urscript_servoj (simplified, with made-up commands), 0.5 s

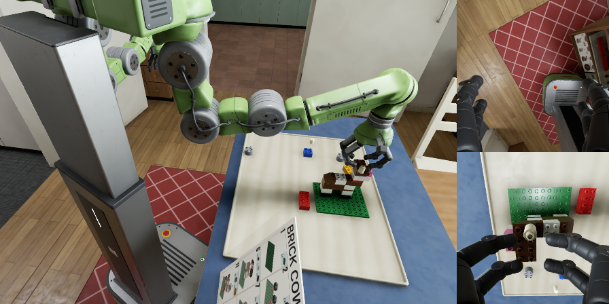R joints 57 9 77 26 122 148 -55, 355 -606 1021, 2 3 -100, -47 88 1, 32, tips 18 -25 131, 18 23 131, -18 21 131, -18 -21 130. L joints 22 -10 89 32 122 146 -170, 490 358 997, 0 0 -100, 0 -100 0, 126, tips 18 74 147, 18 -74 147, -18 -74 147, -18 74 147. Torso joints 740. Base. Camera -371 -637 1580, 62 44 -65, 58 -81 1
right: servoj([0.9962, 0.1615, 1.3480, 0.4492, 2.1245, 2.5847, -0.9525])
right: rq_move(191)
right: set_thumb([0.018, -0.025, 0.131])
right: set_index([0.018, 0.023, 0.131])
right: set_middle([-0.018, 0.021, 0.131])
right: set_ring([-0.018, -0.021, 0.130])
left: servoj([0.3758, -0.1799, 1.5612, 0.5671, 2.1247, 2.5410, -2.9634])
left: rq_move(0)
left: set_thumb([0.018, 0.074, 0.147])
left: set_index([0.018, -0.074, 0.147])
left: set_middle([-0.018, -0.074, 0.147])
left: set_ring([-0.018, 0.074, 0.147])
set_torso([0.740])
set_base([0.000, 0.000, 0.0000])

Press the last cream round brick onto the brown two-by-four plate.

right: servoj([0.8153, 0.0922, 1.3711, 0.5145, 2.1744, 2.5741, -0.6829])
right: rq_move(193)
right: set_thumb([0.018, -0.023, 0.131])
right: set_index([0.018, 0.023, 0.130])
right: set_middle([-0.018, 0.023, 0.131])
right: set_ring([-0.018, -0.023, 0.131])
set_base([0.000, 0.000, -0.0007])
